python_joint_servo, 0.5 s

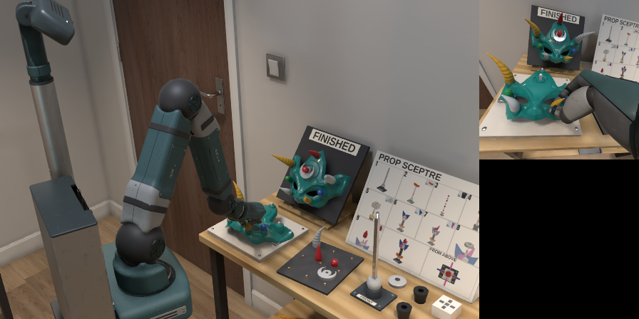R joints -27 26 140 -33 44, 454 241 873, 5 50 -87, 99 -11 0, 2, tips 16 35 123, 16 59 124, 6 45 63. Torso joints 612. Base. Camera -229 -1190 1906, 38 81 -46, 89 -45 -6
arm.servo_j([-0.476, 0.462, 2.451, -0.577, 0.768])
arm.gripper.move(0.002)
arm.move_thumb(0.016, 0.035, 0.123)
arm.move_index(0.016, 0.059, 0.124)
arm.move_middle(0.006, 0.045, 0.063)
torso.move(0.612)
base.move(0.000, 0.000, 0.000)

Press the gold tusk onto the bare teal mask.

arm.servo_j([-0.478, 0.468, 2.448, -0.583, 0.768])
arm.gripper.move(0.010)
arm.move_thumb(0.016, 0.031, 0.123)
arm.move_index(0.015, 0.065, 0.124)
